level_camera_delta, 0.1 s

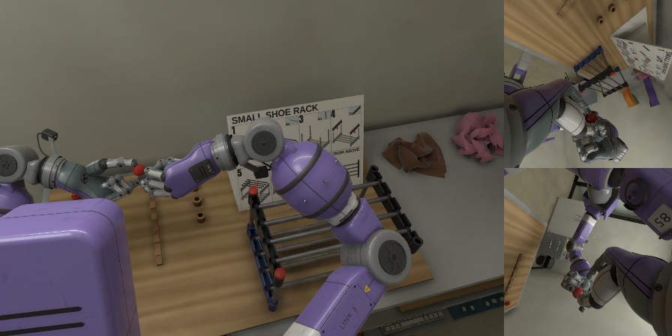R -164 549 430, -79 42 46, -50 0 -87, 21, tips 15 22 125, 15 73 125, 7 43 74, -10 40 66. L -209 572 451, 93 -36 7, -37 -91 21, 11, tips 16 -28 124, 16 -62 126, 6 -44 66, -10 -42 58. Base. Camera 982, 2 77 63, 100 -3 0

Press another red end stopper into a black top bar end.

R489504507499500499499t500500500i500500500m500500500r500500500 L500501500500500500489t500495499i501506499m500500500r500500500 B500500500
